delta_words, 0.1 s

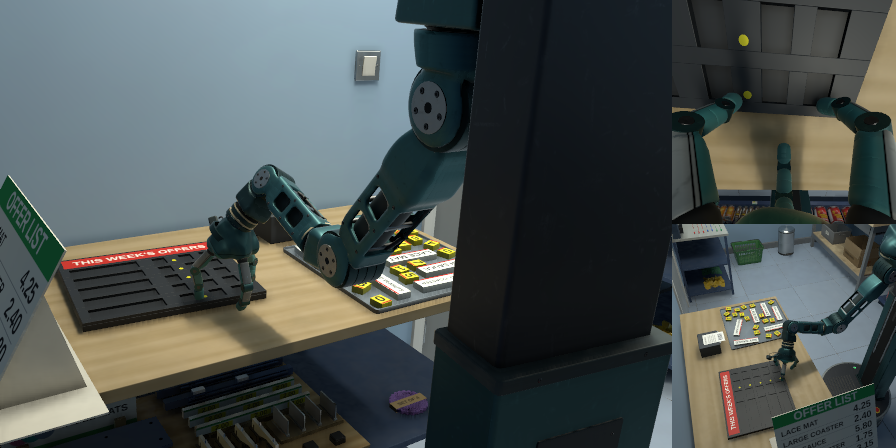R -178 567 1212, -3 100 4, 100 3 6, 85, tips 0 -63 152, 44 26 152, -34 19 152. Base. Camera 1377, 2 32 95, 100 -5 0

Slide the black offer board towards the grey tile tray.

R right 33 down 10 near 20 tipnear 3 cw 1 tipright 2 open 1t500508500i501501500m491506501
